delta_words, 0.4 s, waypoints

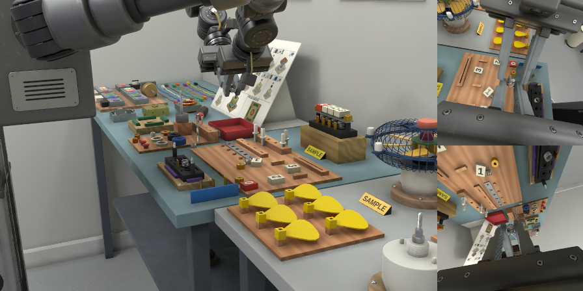R 30 209 1206, -21 71 68, -96 0 -30, 27. L 24 224 1226, 21 71 -67, -95 0 -30, 16. Base. Camera 1274, -1 28 96, 100 3 0

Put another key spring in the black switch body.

R right 0 tipaway 0 close 27 L close 16 B500500500
